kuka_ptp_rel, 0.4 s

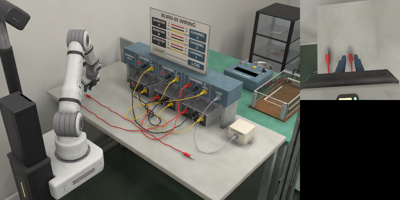R joints -39 42 98 41 30 -84, 496 448 60, 0 43 -91, 100 -2 0, 25. Torso joints 478. Camera -623 -1156 1173, 61 59 -53, 69 -73 -1

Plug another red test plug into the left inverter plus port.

PTP_REL {A1 0.08, A2 1.44, A3 -0.21, A4 1.47, A5 -0.88, A6 -1.76}
